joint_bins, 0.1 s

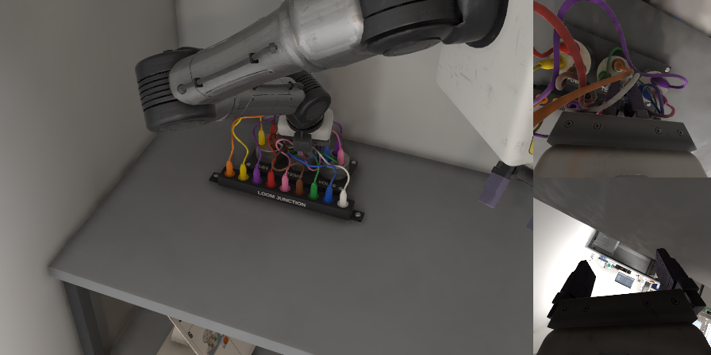R joints -31 5 -15 124 41 -103 32, 126 -67 983, -36 61 -71, -31 -79 -53, 94. L joints 45 38 -91 91 34 -47 44, 466 166 915, 33 -19 -93, -48 -88 0, 11. Torso joints 681. Base. Camera -582 568 1827, 71 -22 -66, -29 -96 0

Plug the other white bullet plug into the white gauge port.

128 128 128 128 128 128 128 255 130 129 124 129 127 129 131 0 127 128 128 128
